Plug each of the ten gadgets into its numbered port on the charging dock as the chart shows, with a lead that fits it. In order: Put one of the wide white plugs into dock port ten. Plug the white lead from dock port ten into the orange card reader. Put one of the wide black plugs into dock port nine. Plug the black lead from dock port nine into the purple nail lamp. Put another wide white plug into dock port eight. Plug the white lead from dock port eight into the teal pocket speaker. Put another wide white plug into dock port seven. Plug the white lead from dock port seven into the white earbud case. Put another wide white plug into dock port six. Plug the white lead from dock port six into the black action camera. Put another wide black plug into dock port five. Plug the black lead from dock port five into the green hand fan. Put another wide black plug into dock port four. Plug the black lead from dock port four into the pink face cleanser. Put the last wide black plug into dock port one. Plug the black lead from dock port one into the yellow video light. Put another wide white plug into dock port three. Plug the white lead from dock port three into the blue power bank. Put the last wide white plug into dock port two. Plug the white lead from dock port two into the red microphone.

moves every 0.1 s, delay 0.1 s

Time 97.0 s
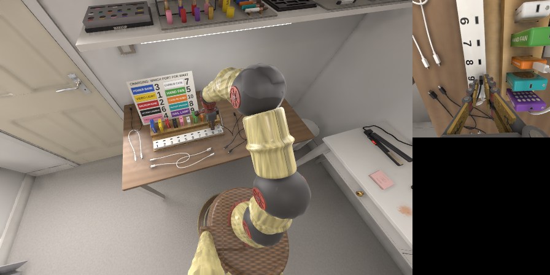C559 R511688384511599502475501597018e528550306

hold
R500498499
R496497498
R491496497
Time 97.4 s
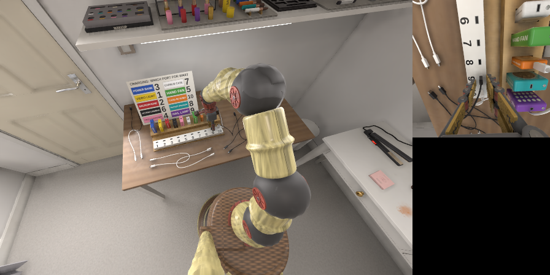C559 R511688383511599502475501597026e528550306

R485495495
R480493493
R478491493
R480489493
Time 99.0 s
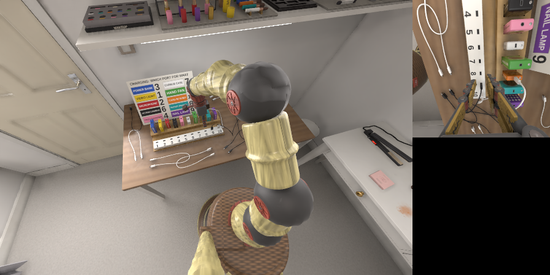C559 R497669380511599503472500596026e525544298

R506453504499480501500
R509461506499474501500
R512471508498469501500
R515479509498467501500
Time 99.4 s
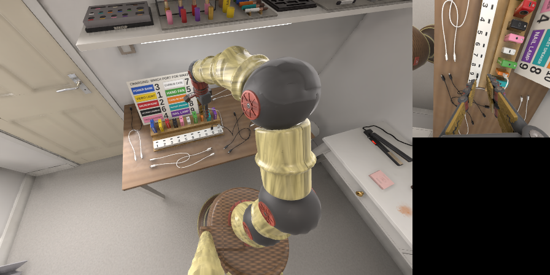C559 R499652382508600506444499583026e530538291

R518487511498466501500
R519493511498466502500
R521499511498466501500
R522502512498466501500
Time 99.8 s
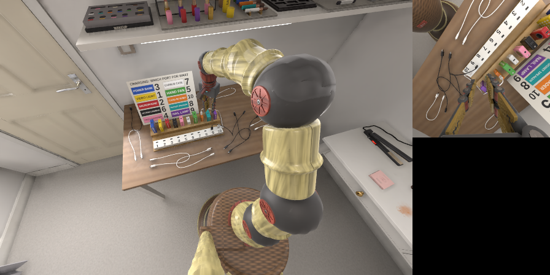C559 R506647387502600505411500546026e534537291

R522505512498466500500
R523507512498466500500
R524508512498466500500
R525509513498466500500
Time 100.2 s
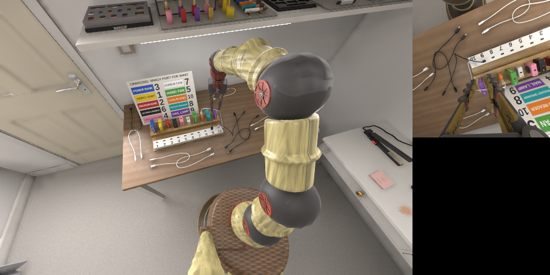C559 R516650393500600503400500497026e537539295

R525510513498467500500
R525511514499467499500
R525511514500466499500
R525512513500466500500
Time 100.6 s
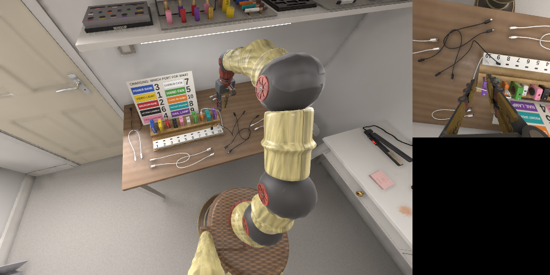C559 R526655399500600500413500450026e540543302

R525511513500467500500
R526512513500467499500
R526512514501467500500
R525512513500466500500
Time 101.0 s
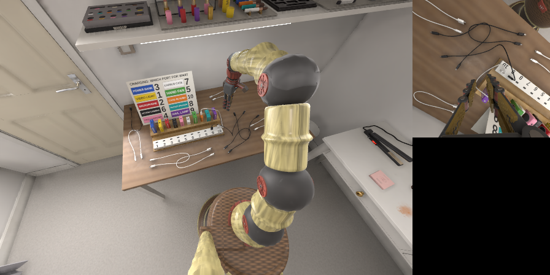C559 R536661405500600499447499415026e543547309

R525511513501466500500
R524511513501467500500
R525511513501467500500
R524511513500466500500
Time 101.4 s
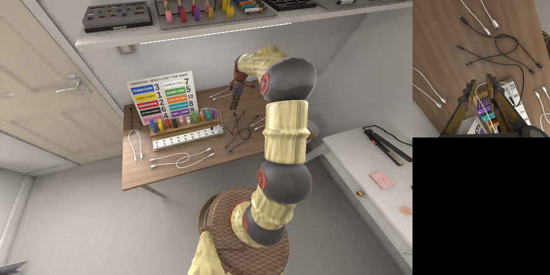C559 R546667411499600500493500400026e547551315

R523511512500466500500
R522510512501466500500
R522510511501466500500
R520509510501466500500
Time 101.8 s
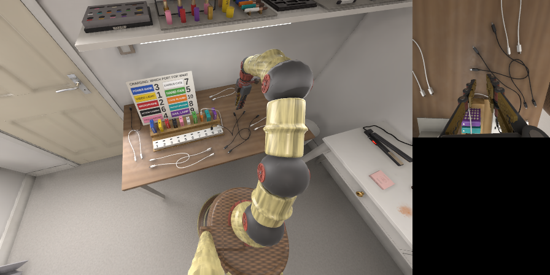C559 R556672417500600500542500409026e551557321

R518510510501467500500
R517510509501469500500
R514511507500475500500
R510510504500482500500
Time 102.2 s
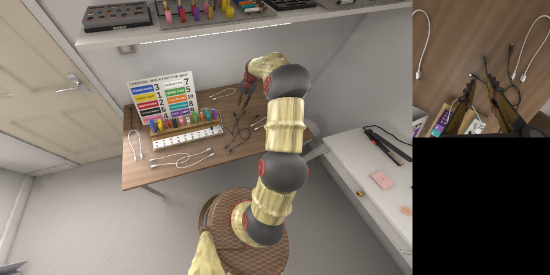C559 R563677421499600500579500438026e555562325

R506508502501490500500
R503504500
R501501499
hold
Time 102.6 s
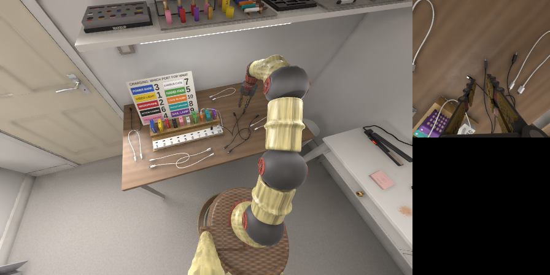C559 R565680422499600500586501449026e556564327

hold
R503502500500501500500
R506506502500502500500
R511513503500503500500
R513519504500504500500
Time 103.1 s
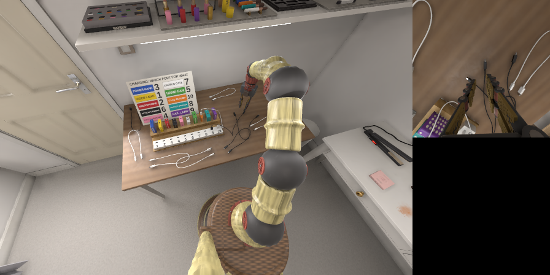C559 R567682423500600500585500448026e557566329

R512525503500504500500
R509527502
R505525501
R502520499501501500500
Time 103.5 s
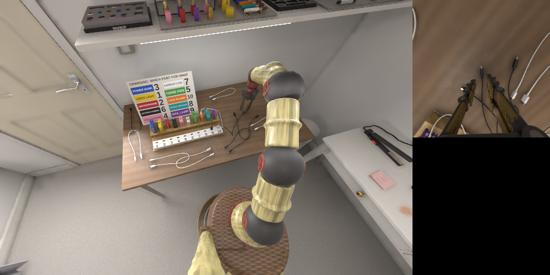C560 R571693425499600499583500444026e559572333

R500514499
R500510499
R500505499
R500502499
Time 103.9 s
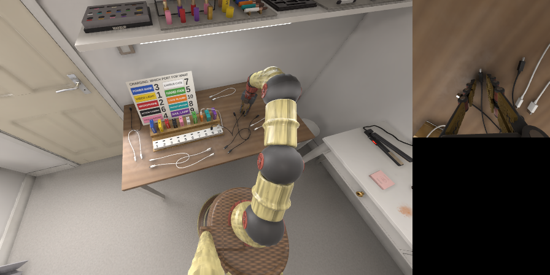C560 R572700425499600500582501443026e560576335

hold
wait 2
R500499499500500500490
R500499499500500500490
R500499499500500500490
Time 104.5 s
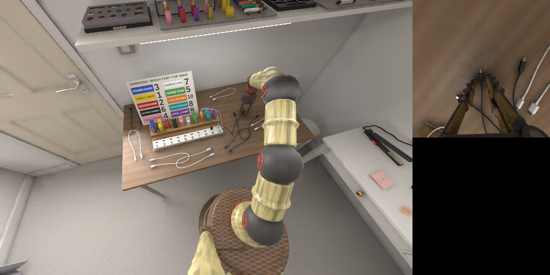C559 R572701425500600500582500443026e560576335

hold
R500499498500500500476
hold
hold
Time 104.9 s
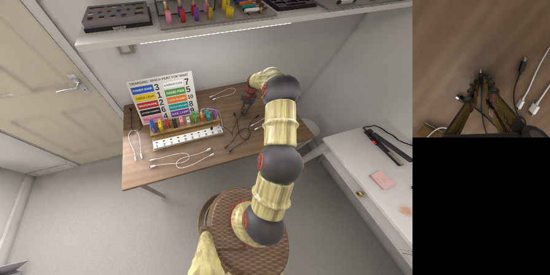C560 R572701425500600500582500443011e560576335

hold
hold
hold
R500497499
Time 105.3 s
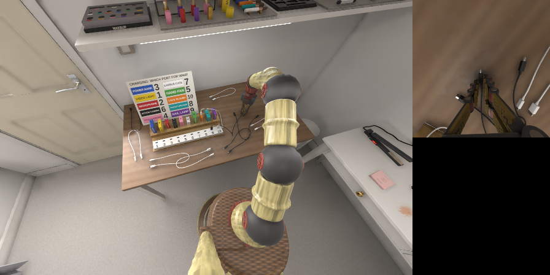C560 R572701425500600500582500443010e560576335

R500495499
R499492498500502500500
R498487497500507500500
R497484495500514500500
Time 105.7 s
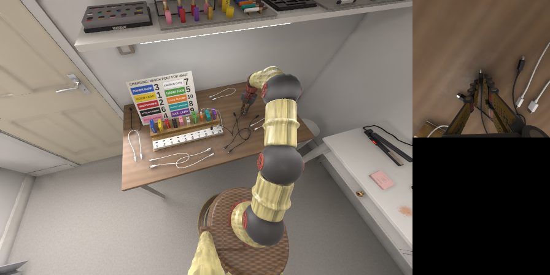C560 R571699424500600500581500441009e560575334

R494484492500523500500
R492486489500531500500
R490487487499535500500
R489488485499536500500
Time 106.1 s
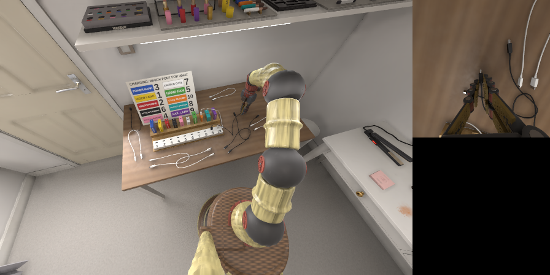C559 R569693421500600501554501416009e558570331

R488488484500536500500
R486488483500536500500
R485487481499536500500
R485486481499536500500
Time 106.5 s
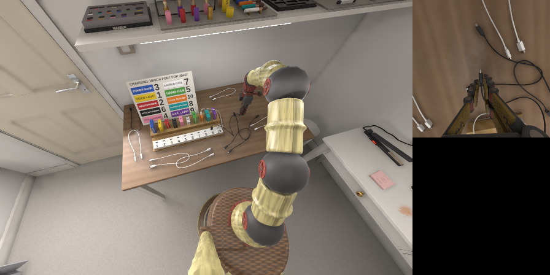C559 R563689415500600500504500400009e555564326

R486486481500536500500
R485486481500536500500
R485485481500536501500
R485484481500536502500
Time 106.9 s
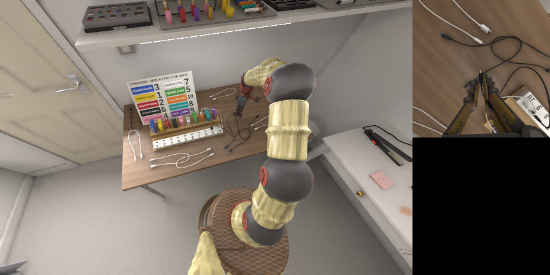C559 R556683407500600501452501412009e552557319

R486485481502536503500
R487486482503535503500
R488486484505534504500
R488487486507534504500
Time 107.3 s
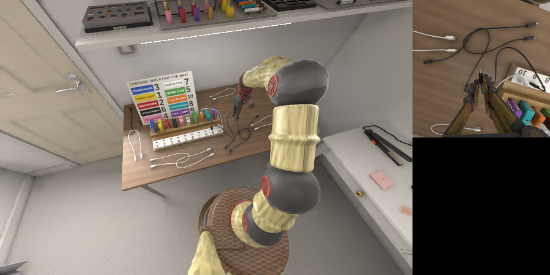C559 R550678400497600505415501448009e550550310

R489488486508533503500
R490489487509532502500
R491489488511532501500
R492490489511531500500
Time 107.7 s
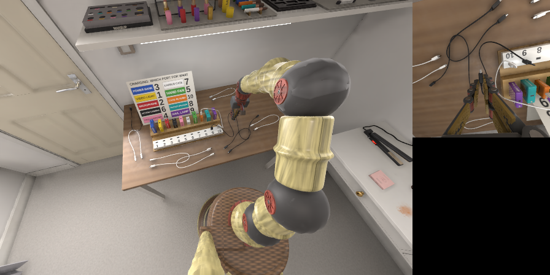C559 R546673395499598519400501494009e548543299

R493492490511529499500e490491482
R494493492510528498500
R495495493510527497500
R496496493510527496500
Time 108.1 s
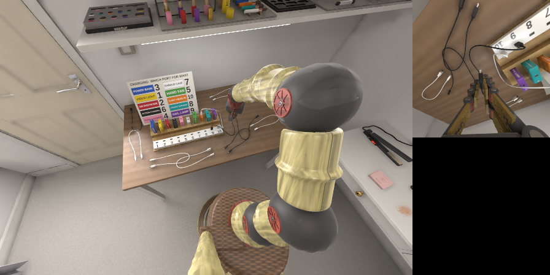C559 R543671391513594532406500535009e544539289

R496496492510527494500
R497497493510529493500
R497499494510531492500
R497502494508532491500
